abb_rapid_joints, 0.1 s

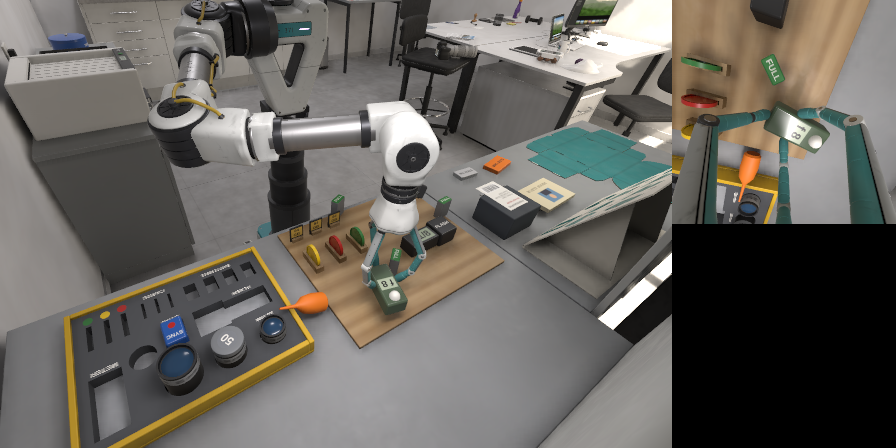R joints 81 26 -77 90 78 -96 73, 651 -84 74, 0 0 -100, 98 -21 0, 48, tips 0 -30 198, 27 15 199, -27 15 199. Torso joints 317. Base. Camera 979 -418 598, -63 41 -65, 51 86 5
MoveAbsJ [80.9,26.5,-77.4,89.6,78.4,-96.5,73.3], vmax, fine, tool0;
g_MoveTo 47.8;
Set_thumb [0.0,-29.6,198.3];
Set_index [26.7,14.8,199.0];
Set_middle [-26.9,15.0,199.1];
Set_torso [316.7];
Set_base [0.0,0.0,0.0];

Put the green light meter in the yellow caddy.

MoveAbsJ [85.4,31.4,-75.0,92.5,83.3,-100.8,70.7], vmax, fine, tool0;
g_MoveTo 33.0;
Set_thumb [0.0,-17.2,195.4];
Set_index [9.4,5.5,193.8];
Set_middle [-9.2,5.5,193.8];
Set_base [0.0,-0.1,0.0];
